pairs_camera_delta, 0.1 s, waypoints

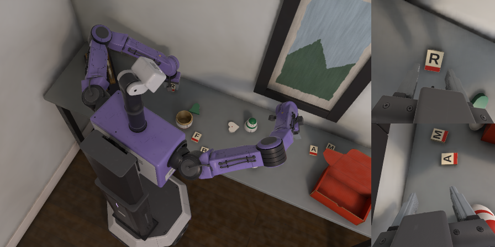R 530 30 1689, 47 40 79, -7 91 -41, 67. L -75 -199 1870, 1 37 93, 98 20 -9, 54. Base. Camera 1595, 2 -48 -88

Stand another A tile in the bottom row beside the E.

R: position x=+68 y=+54 z=+10 rotation rx=-1.9 ry=+0.6 rz=+6.2 grip=+1 | L: position x=+0 y=-1 z=+0 rotation rx=+0.2 ry=+0.3 rz=+0.3 | base forward=+0 left=+0 turn_left=+0.0
